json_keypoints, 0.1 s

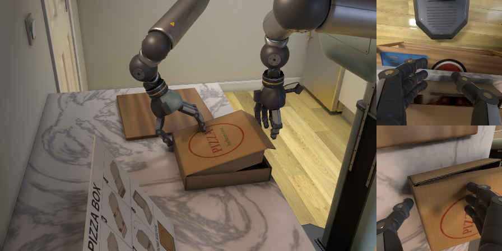R 551 -89 64, -46 15 -88, -87 10 47, 91, tips 0 -55 145, 23 54 147, 0 54 147, -23 53 147. L 301 -32 72, -7 1 -100, 10 100 0, 40, tips 0 30 145, 23 -28 147, 0 -28 146, -23 -28 147. Base. Camera 828 839 667, -25 -82 -51, -96 29 1
{"right": {"points": [606.4, -106.9, 169.4, 600.0, -94.8, 37.8, 502.9, -83.8, 90.5], "thumb": [0.0, -55.0, 145.3], "index": [23.0, 53.7, 146.6], "middle": [0.0, 53.7, 146.7], "ring": [-23.0, 53.3, 147.0]}, "left": {"points": [309.8, -32.9, 192.1, 304.3, -2.4, 72.3, 298.4, -62.0, 72.4], "thumb": [0.0, 30.0, 145.4], "index": [23.0, -28.3, 146.9], "middle": [0.0, -27.6, 146.5], "ring": [-23.0, -27.9, 146.5]}, "base": [0.0, 0.0, 0.000]}

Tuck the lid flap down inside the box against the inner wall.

{"right": {"points": [606.4, -107.6, 168.6, 600.6, -95.6, 36.9, 502.7, -85.6, 89.3], "thumb": [0.0, -55.4, 145.2], "index": [23.0, 52.9, 147.4], "middle": [0.0, 54.4, 146.6], "ring": [-23.0, 53.7, 146.9]}, "left": {"points": [310.3, -35.4, 201.8, 305.1, -4.9, 82.0, 299.7, -64.8, 82.1], "thumb": [0.0, 29.5, 145.3], "index": [23.0, -28.0, 146.9], "middle": [0.0, -28.2, 146.6], "ring": [-23.0, -28.1, 147.0]}, "base": [0.0, 0.1, 0.000]}
